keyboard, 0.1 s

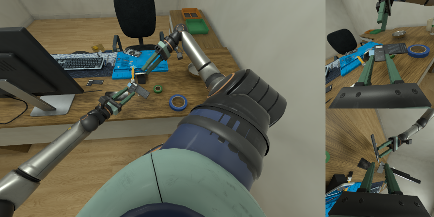R -81 379 439, -71 50 -50, -36 -86 -35, 29. L -169 447 358, 50 21 84, 82 19 -53, 33. Camera 598, 0 86 50, 100 0 0

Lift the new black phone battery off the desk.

R> a6 f4 s1 i2 q3 j1 L> d7 r3 w2 i2 e3 x33
